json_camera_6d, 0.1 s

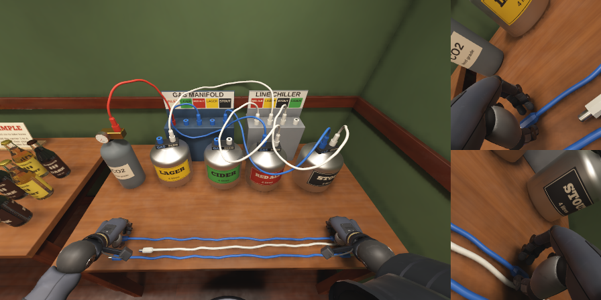R 404 317 628, 24 66 71, 1 -73 68, 23, tips 15 27 124, 24 66 126, 6 66 125, -10 40 66, -21 39 59. L -375 324 626, -15 69 71, -3 71 -70, 23, tips 15 -28 124, 24 -66 125, 6 -66 125, -10 -40 66, -21 -39 60. Base. Camera 682, 0 -74 -68
{"right": {"position": [0.404, 0.317, 0.628], "rotation": [-0.970, 0.158, 0.183, 0.009, -0.734, 0.679], "gripper": 0.023, "thumb": [0.015, 0.027, 0.124], "index": [0.024, 0.066, 0.126], "middle": [0.006, 0.066, 0.125], "ring": [-0.010, 0.040, 0.066], "little": [-0.021, 0.039, 0.059]}, "left": {"position": [-0.375, 0.324, 0.626], "rotation": [0.987, 0.129, 0.090, -0.029, 0.714, -0.700], "gripper": 0.023, "thumb": [0.015, -0.028, 0.124], "index": [0.024, -0.066, 0.125], "middle": [0.006, -0.066, 0.125], "ring": [-0.010, -0.040, 0.066], "little": [-0.021, -0.039, 0.060]}, "base": [0.000, 0.000, 0.000]}

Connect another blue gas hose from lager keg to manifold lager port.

{"right": {"position": [0.404, 0.317, 0.635], "rotation": [-0.970, 0.158, 0.183, 0.009, -0.733, 0.680], "gripper": 0.023, "thumb": [0.015, 0.028, 0.124], "index": [0.024, 0.065, 0.126], "middle": [0.006, 0.066, 0.125], "ring": [-0.010, 0.040, 0.066], "little": [-0.022, 0.040, 0.059]}, "left": {"position": [-0.375, 0.327, 0.629], "rotation": [0.988, 0.128, 0.091, -0.029, 0.715, -0.699], "gripper": 0.023, "thumb": [0.015, -0.028, 0.124], "index": [0.024, -0.066, 0.125], "middle": [0.006, -0.065, 0.125], "ring": [-0.010, -0.040, 0.066], "little": [-0.021, -0.039, 0.060]}, "base": [0.000, 0.000, 0.001]}
